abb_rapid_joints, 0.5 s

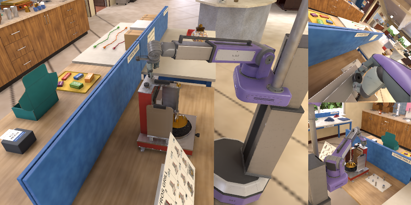R joints -30 100 182 -37 -106 93, 661 230 422, -1 0 -100, 32 -95 0, 22, tips 14 27 122, 24 63 123, 7 65 123, -8 28 64, -17 31 57. Torso joints 707. Base. Camera 401 1303 1021, 18 -79 -59, -98 -21 -1
MoveAbsJ [-30.4,100.1,182.4,-37.5,-105.7,93.1], vmax, fine, tool0;
g_MoveTo 22.0;
Set_thumb [13.6,26.9,121.8];
Set_index [23.8,62.9,122.9];
Set_middle [6.7,64.9,122.7];
Set_ring [-7.6,28.4,64.2];
Set_little [-17.0,30.8,56.8];
Set_torso [706.8];
Set_base [0.0,0.0,0.0];

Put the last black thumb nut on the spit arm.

MoveAbsJ [-30.0,99.4,215.0,-35.7,-115.0,107.5], vmax, fine, tool0;
g_MoveTo 6.9;
Set_thumb [18.9,49.2,113.6];
Set_index [21.7,51.3,120.1];
Set_middle [5.8,54.3,118.8];
Set_ring [-8.0,28.5,63.3];
Set_little [-16.5,30.8,57.5];
Set_base [0.1,0.1,0.0];
